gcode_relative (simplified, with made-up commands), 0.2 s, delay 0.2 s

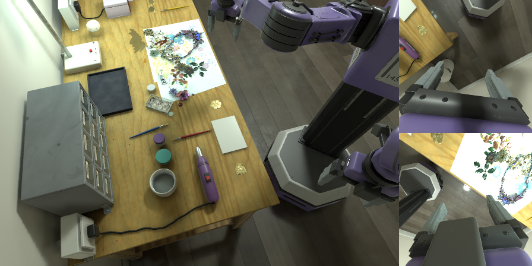R 89 -622 209, 0 0 -100, 1 -100 0, 94. L 524 -98 292, 0 0 -100, 0 100 0, 94. Camera 823 -310 858, -41 -24 -88, -49 87 -1

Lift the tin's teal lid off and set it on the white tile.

T1 G91 G1 X78.7 Y-20.7 Z-26.4 A-0.4 B-1.7 C2.8 S94.0
